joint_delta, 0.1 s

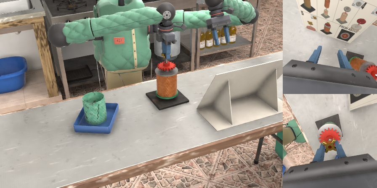R joints 108 17 -84 97 -71 98 -16, 683 122 250, 0 0 -100, 99 13 0, 33. L joints 103 67 -72 117 -95 103 61, 690 403 285, 40 10 -91, 25 -97 0, 52. Torso joints 456. Camera 2121 -262 919, -85 15 -51, 20 98 -5

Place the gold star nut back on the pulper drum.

R498501499502498498501490 L500500500500500500500500
